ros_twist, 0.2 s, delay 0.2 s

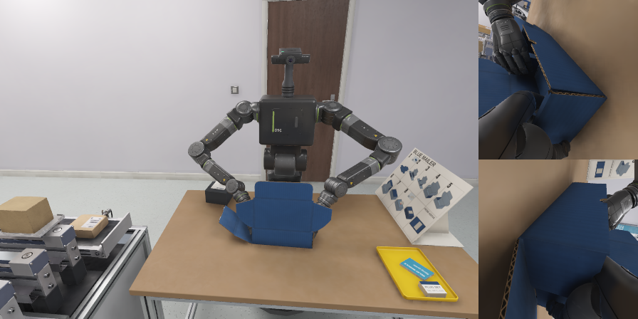R 509 -110 34, 82 2 -58, -2 100 0, 0, tips 16 34 123, 21 46 124, 4 46 124, -12 46 121, -28 49 110. L 483 115 27, 49 5 -87, -2 100 5, 31, tips 15 -34 124, 21 -82 125, 4 -78 126, -13 -72 122, -27 -64 109. Base. Camera 1407 0 727, -91 -17 -37, -17 98 -3

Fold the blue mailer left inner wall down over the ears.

right_twist: {linear: {x: 0.000, y: 0.000, z: 0.000}, angular: {x: 0.00, y: 0.00, z: 0.00}}
right_gripper: {position: 0.000}
right_thumb: {thumb_x: 0.000, thumb_y: 0.000, thumb_z: 0.000}
right_index: {index_x: 0.000, index_y: 0.000, index_z: 0.000}
right_middle: {middle_x: 0.000, middle_y: 0.000, middle_z: 0.000}
right_ring: {ring_x: -0.002, ring_y: 0.006, ring_z: 0.001}
right_little: {little_x: 0.000, little_y: 0.000, little_z: 0.000}
left_twist: {linear: {x: 0.000, y: 0.004, z: 0.002}, angular: {x: 0.00, y: 0.00, z: 0.00}}
left_gripper: {position: 0.009}
left_thumb: {thumb_x: 0.010, thumb_y: -0.086, thumb_z: -0.037}
left_index: {index_x: -0.003, index_y: 0.054, index_z: -0.002}
left_middle: {middle_x: 0.002, middle_y: 0.031, middle_z: -0.006}
left_ring: {ring_x: 0.000, ring_y: -0.008, ring_z: 0.001}
left_little: {little_x: 0.000, little_y: -0.033, little_z: 0.000}
cmd_vel: {linear: {x: 0.000, y: 0.000}, angular: {z: 0.00}}
